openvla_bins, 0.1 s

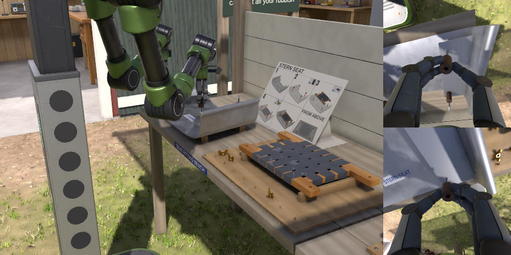R 36 -115 1597, 2 93 36, 17 35 -92, 12, tips 0 -16 145, 12 14 146, -12 13 146. L -137 -246 1945, 2 93 35, -13 -35 93, 12, tips 0 15 145, 12 -14 146, -12 -14 146. Base. Camera 1401, -2 -93 -36

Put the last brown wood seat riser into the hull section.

128 133 130 128 128 128 1 128 128 128 128 128 128 128 128 128 128 133 130 128 128 128 0 128 128 128 128 128 128 128 128 128 128 128 128
